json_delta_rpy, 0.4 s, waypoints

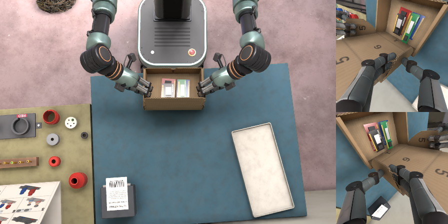R 562 -94 1048, 26 58 -77, 18 75 63, 10, tips 0 -26 145, 12 0 145, -12 2 145. L 560 94 1048, 28 -58 -76, -20 74 -64, 13, tips 0 29 145, 12 1 145, -12 -4 145. Base. Camera 799 -20 2161, -15 0 -99, 0 100 0

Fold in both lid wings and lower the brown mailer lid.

{"right": {"position": {"x": 0.2, "y": 0.0, "z": 0.0}, "grip": 0.00, "thumb": {"thumb_x": 0.0, "thumb_y": 4.7, "thumb_z": -1.0}, "index": {"index_x": 0.0, "index_y": -2.5, "index_z": 0.0}, "middle": {"middle_x": 0.0, "middle_y": -1.5, "middle_z": -0.2}}, "left": {"position": {"x": 0.0, "y": -0.6, "z": 0.2}, "rotation": {"roll": -0.1, "pitch": 0.0, "yaw": 0.0}, "grip": 0.05, "thumb": {"thumb_x": 0.0, "thumb_y": -4.4, "thumb_z": -0.2}, "index": {"index_x": 0.0, "index_y": 2.6, "index_z": 0.4}, "middle": {"middle_x": 0.0, "middle_y": 1.3, "middle_z": 0.4}}, "base": {"forward": 0.1, "left": 0.0, "turn_left": 0.0}}
